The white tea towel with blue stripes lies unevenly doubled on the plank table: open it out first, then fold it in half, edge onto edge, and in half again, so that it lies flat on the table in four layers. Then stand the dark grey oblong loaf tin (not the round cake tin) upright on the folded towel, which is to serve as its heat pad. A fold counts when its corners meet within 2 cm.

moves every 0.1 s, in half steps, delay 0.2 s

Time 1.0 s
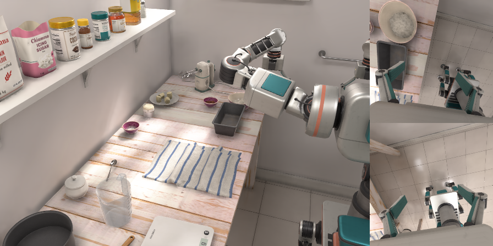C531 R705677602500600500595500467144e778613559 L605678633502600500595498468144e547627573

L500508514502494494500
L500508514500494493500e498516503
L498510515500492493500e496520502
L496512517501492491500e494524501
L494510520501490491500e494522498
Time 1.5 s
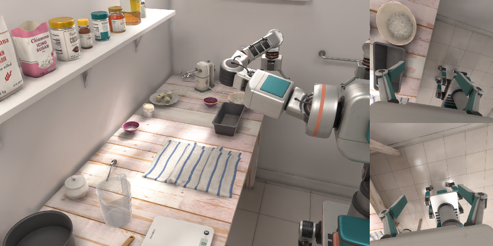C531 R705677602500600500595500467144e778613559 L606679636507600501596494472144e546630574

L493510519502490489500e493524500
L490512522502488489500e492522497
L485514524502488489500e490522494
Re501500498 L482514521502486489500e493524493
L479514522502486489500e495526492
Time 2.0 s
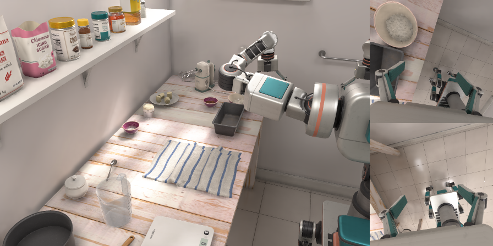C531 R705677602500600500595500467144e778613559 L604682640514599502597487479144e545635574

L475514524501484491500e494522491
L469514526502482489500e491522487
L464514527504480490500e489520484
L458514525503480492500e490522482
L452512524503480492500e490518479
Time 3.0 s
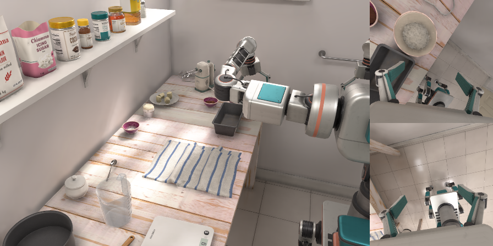C531 R705677602500600500595500467144e778613560 L588688651526596511596473506144e541644568

L418504514506474499500
L413502511504474500500
L409500506503474502500e488500474
L406498502502474504500e488496474
L405494496503474507500
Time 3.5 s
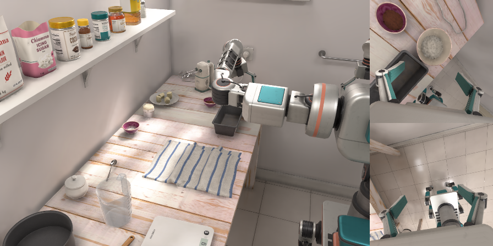C531 R705677602500600500595500467144e778613560 L571689655525595520593470524144e538646562

L403492493502474508500
L404488491502476508500
L405480489502476511500
L408474489501478513500
L412470486500482514500
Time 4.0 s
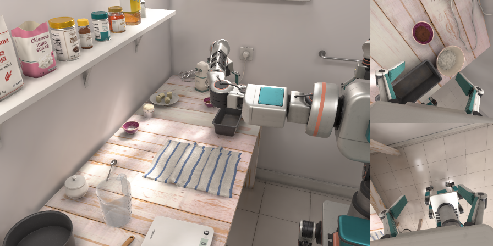C531 R705677602500600500595500467144e778613559 L549688654517595525587474541144e536646556

L414472483498484518500
L416472480497490524500
L419474474493494529500
L422476469488500533500
L424478463482506536500
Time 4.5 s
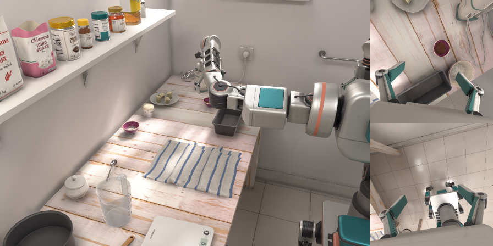C531 R705677602500600500595500467144e778613559 L529681651502596526583484553144e535645554

L426478460474510540500
L430476458470514543500
L436474459467518545500
L442470461465520544500
L449464468463522543500e510498525
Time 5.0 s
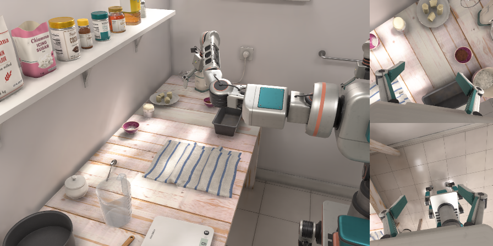C531 R705677602500600500595500467144e778613559 L512676642476596513586515549144e536644556

L457460475461522542500e512500529
L467458484460522541500
L475456491459522538500
L482456498459522535500
L489458502460522534500
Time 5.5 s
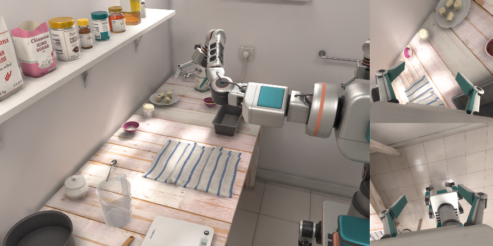C531 R705677602500600500595500467144e778613559 L501668635447584494581553524144e538644561

L496460510461522532500
Re502502501 L502462515462520530500e507478512
L507464519462520530500
L511458528458522532500e520460525
L512442529455524533500e523448524
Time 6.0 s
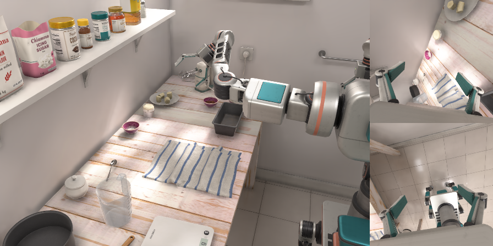C531 R705677602500600500595500467144e777612559 L499660636427566483568573494144e541641567

L515448521455522533500
L519468526461518527500
L522490533467516522500e520484525
L523492531472514518500
L526490526473514516500
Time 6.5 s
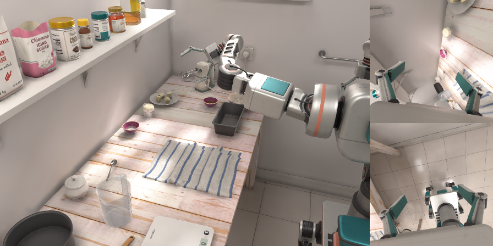C531 R705677602500600500595500467144e778613559 L502653642412542479547579462144e545634573

L526494526477512514500
L525500528477512514500
L522502526481510511500
L520500520482508510500
L517502518485506509500
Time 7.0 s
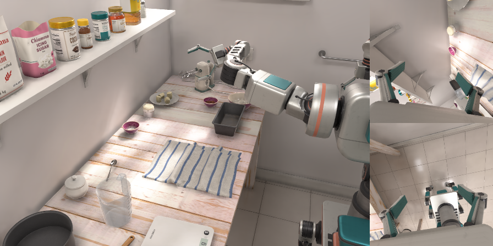C531 R705677602500600500595500467144e778613559 L507651648405526481532574441144e550631579

L515502517486506508500
L513504513490506505500
L511502509493504503500
L507500507496502502500
L504500505
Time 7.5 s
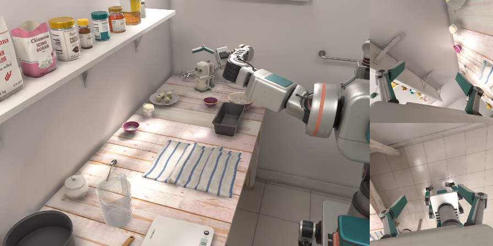C531 R705677602500600500595500467144e778613559 L511652653403518484524568431144e553631583

hold
hold
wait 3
L502498501
hold
hold
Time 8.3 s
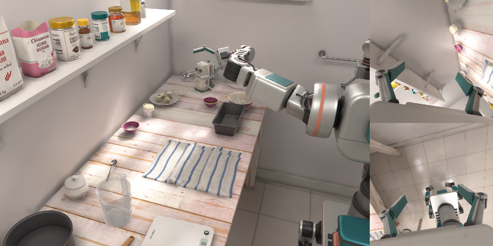C531 R705677602500600500595500467144e778613559 L512652654403516484523567430144e553631583

hold
L506488509508508491500
L515476517517516485500
L523464524524520477500
L525460528525520476500
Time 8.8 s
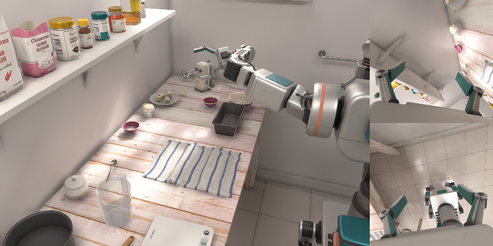C531 R705677602500600500595500467144e778613559 L513651654403518485523568430144e553631583

L525456532525520476500
L526456533527522477500
L526454533527522477500
L527454532527522477500
L526456533527520477500
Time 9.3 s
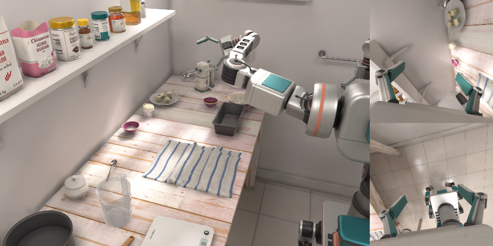C531 R705677602500600500595500467144e778613559 L518642661407536506526576440144e550630579

L523460531527520477500
L521462527527520477500
L518468523524520477500
L512478515517514485500
hold
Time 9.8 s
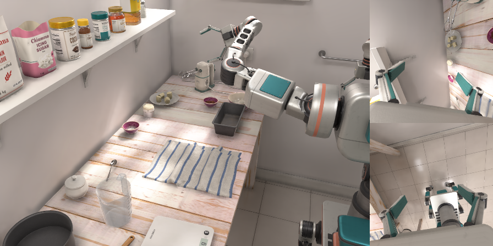C531 R705677602500600500595500467144e778613559 L524633668418549529532582452144e547629575

L501498503
hold
hold
hold
hold
L498502499
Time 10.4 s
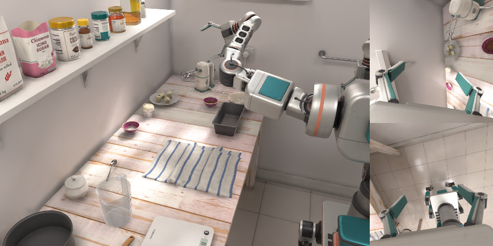C531 R705677602500600500595500467144e778613559 L525630670423552537535583457144e546630574

L499502497
L499502497
hold
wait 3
Le500512504
Le500522507
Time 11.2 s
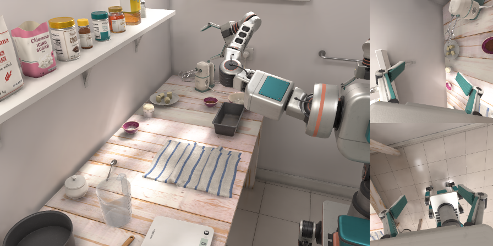C531 R705677602500600500595500467144e778613559 L525630669423552537535583457144e546630573

Le500526512
Le501526510
Le502524508
Re498500499 Le502524511
Le508528514
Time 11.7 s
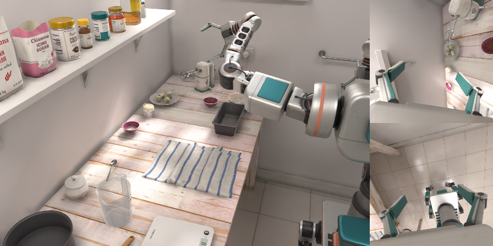C531 R705677602500600500595500467144e778613559 L525630669423552538535583456144e546634575

Le508532514
Le505524510
L500500500e507524512
Le507526512
Le509526515
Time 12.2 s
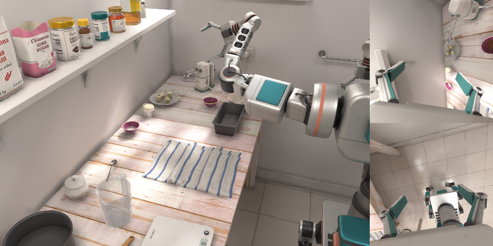C531 R705677602500600500595500467144e778613559 L525630669423552537535583456144e547639577

Le511528516
Le513530518
Le514532519
Le516534520
Le519536522
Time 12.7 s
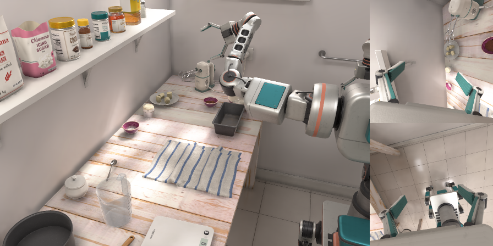C531 R705677602500600500595500467144e778613559 L525630669423552538535583456144e549645581

Le523538524
Le528540527
Le533544530
Le538544534
Le542544534
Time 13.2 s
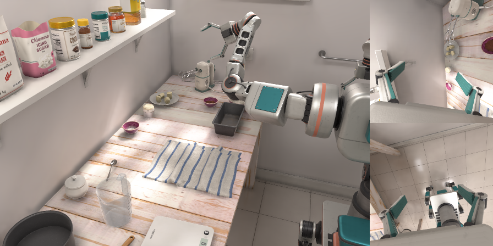C531 R705677602500600500595500467144e778613559 L525630669423552538535583457144e554653586

Le545542533
Le548538533
Le550536534
Le551532532
L500500500e552528531
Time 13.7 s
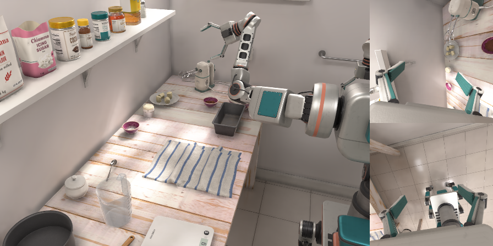C531 R705677602500600500595500467144e778613559 L525630669423552538535583456144e563662593

Le551524528
Le539516520
hold
hold
hold
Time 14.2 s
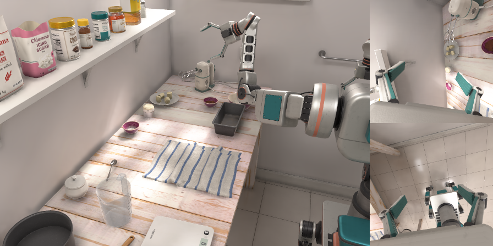C531 R705677602500600500595500467144e778613559 L525630669423552538535583456144e574668600

L512520481497496486500
L524540463491492473500
L538562444490488463500e609520548
L544578431489486462500e634522550
L549590422488484459500e647518544
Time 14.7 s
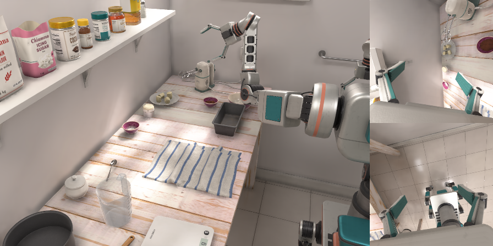C531 R705677602500600500595500467144e778613559 L527633666426558535541580456144e579669603

L551594421485484460500e641504535
L552594419485484460500e629492525
L552596419485486460500e616486519
L551596421485486460500e603480513
L548598421484486459500e590474508
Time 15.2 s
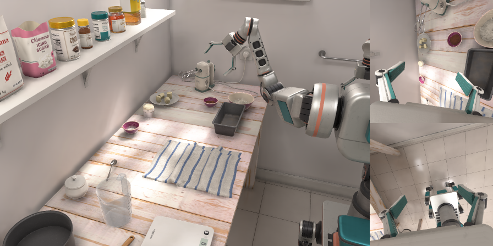C531 R705677602500600500595500467144e778613559 L537652650445580524567560456144e609673611

L547598423485484460500e578470505
L546600425485484460500e567470503
L542602430485486460500e553468503
L539600439485486460500e537464505
L526588452486486458500e512454508
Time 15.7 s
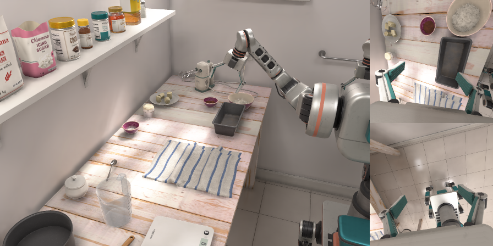C531 R705677602500600500595500467144e778613559 L547674633470595511586532460144e629668613

L515570469489488462500e492450509
L507542485493492474500
L503518495496496488500
hold
hold
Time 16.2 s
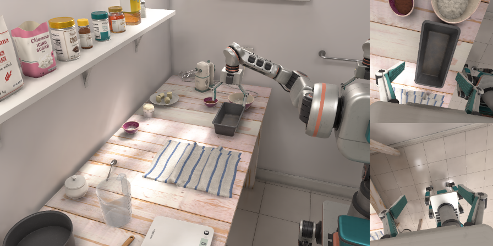C531 R705677602500600500595500467144e778613559 L553692623499600501594502466144e632659615

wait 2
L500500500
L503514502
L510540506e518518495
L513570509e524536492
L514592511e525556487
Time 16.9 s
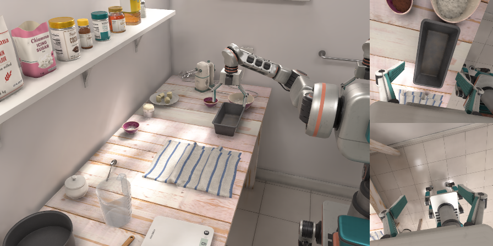C531 R705677602500600500595500467144e778613559 L553693623500600501594500467144e631659615

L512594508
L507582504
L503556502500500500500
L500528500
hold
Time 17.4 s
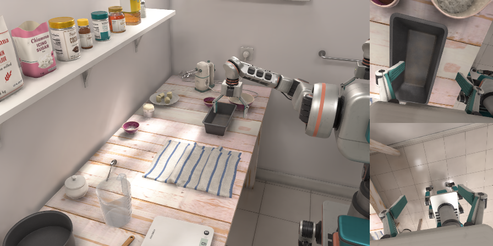C531 R705677602500600500595500467144e778613559 L556711625500600500594500467144e636670612

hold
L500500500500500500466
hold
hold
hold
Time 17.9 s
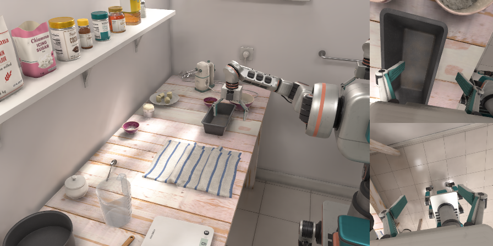C531 R705677602500600500595500467144e778613559 L556714625500600500594500467144e636672611

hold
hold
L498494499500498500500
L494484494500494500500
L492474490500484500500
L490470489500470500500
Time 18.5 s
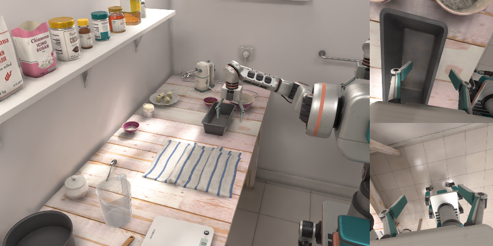C531 R705677602500600500595500467144e778613559 L556714625500600500595500467110e636672611

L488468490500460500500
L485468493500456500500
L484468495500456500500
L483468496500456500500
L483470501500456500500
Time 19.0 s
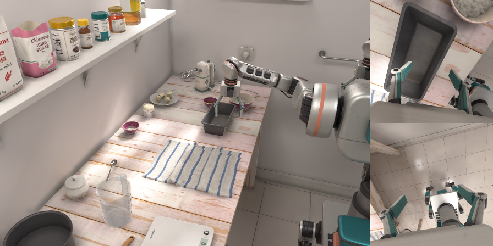C531 R705677602500600500595500467144e778613559 L553708623500600500599500489110e634665613

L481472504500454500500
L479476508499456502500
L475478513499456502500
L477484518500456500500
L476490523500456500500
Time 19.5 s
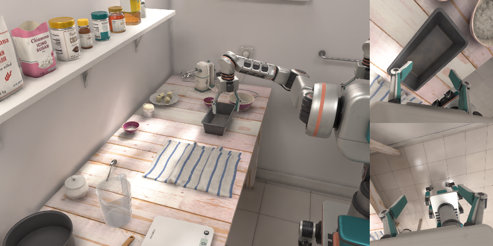C531 R705677602500600500595500467144e778613559 L549701623500600500597500524110e631657615

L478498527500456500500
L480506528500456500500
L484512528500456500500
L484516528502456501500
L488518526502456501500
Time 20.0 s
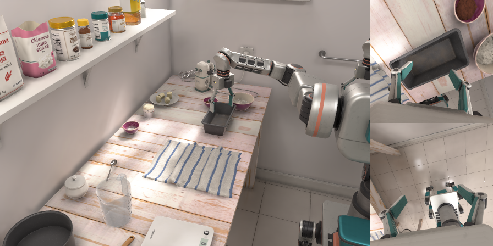C531 R705677602500600500595500467144e778613559 L544699628500600499583500556110e626651616

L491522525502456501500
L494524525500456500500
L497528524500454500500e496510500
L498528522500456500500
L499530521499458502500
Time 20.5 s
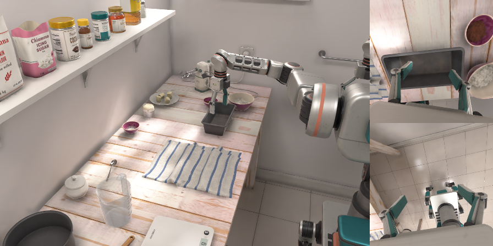C531 R705677602500600500595500467144e778613559 L542704634500600500559500581110e623649616

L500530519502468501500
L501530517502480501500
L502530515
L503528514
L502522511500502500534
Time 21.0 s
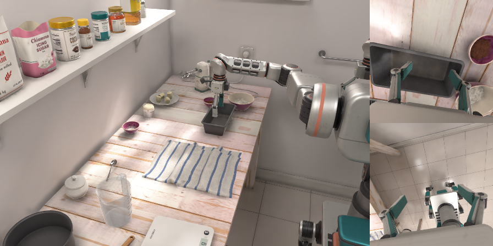C531 R705677602500600500595500467144e778613559 L541710639500600500533500594110e622651616

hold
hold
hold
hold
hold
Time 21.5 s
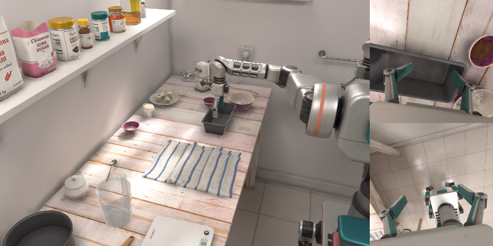C531 R705678602500600500595500467144e778613559 L542714641500600501533499594133e622654616

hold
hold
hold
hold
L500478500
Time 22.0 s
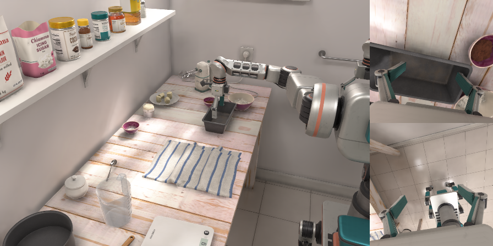C531 R705677602500600500595500467144e778613559 L542714641500600500533500594143e622654616

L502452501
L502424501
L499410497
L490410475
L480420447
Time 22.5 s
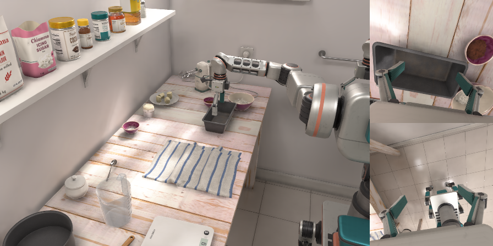C531 R705677602500600500595500467144e778613559 L542707641500600500533500594144e622649616

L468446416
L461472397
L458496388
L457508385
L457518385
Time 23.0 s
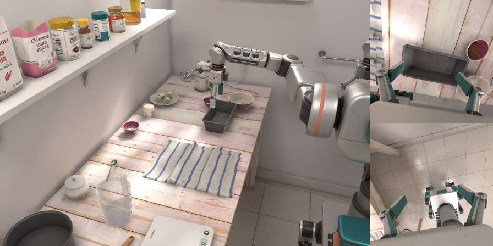C531 R705677602500600500595500467144e778613559 L537692628500600500533500594144e620640616

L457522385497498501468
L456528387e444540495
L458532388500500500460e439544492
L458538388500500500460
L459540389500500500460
